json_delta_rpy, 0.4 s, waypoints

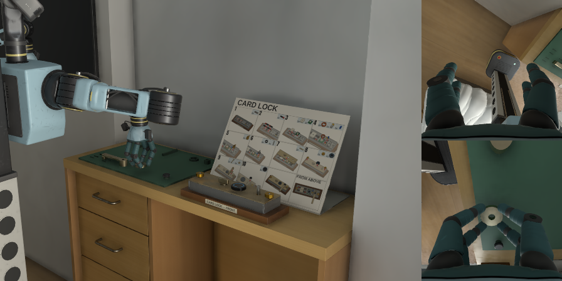R 333 -240 47, -1 0 -100, 99 -11 -1, 19, tips 19 -18 131, 19 17 130, -19 17 131, -19 -17 130. L 299 301 256, 0 0 -100, 39 -92 0, 112, tips 19 66 131, 19 -66 131, -19 -66 131, -19 66 131. Base. Camera -931 -1423 613, 79 55 -27, 58 -82 0

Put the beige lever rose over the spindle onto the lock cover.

{"right": {"position": {"x": -22.4, "y": -138.9, "z": 39.9}, "rotation": {"roll": 0.2, "pitch": -0.5, "yaw": -25.5}, "grip": 0.14, "thumb": {"thumb_x": 0.0, "thumb_y": 1.4, "thumb_z": -0.3}, "index": {"index_x": 0.0, "index_y": -2.4, "index_z": -0.6}, "middle": {"middle_x": 0.0, "middle_y": -2.8, "middle_z": -0.5}, "ring": {"ring_x": 0.0, "ring_y": 2.7, "ring_z": -0.5}}, "left": {"position": {"x": -0.3, "y": -0.4, "z": 0.2}}, "base": {"forward": -0.1, "left": -0.2, "turn_left": 0.0}}
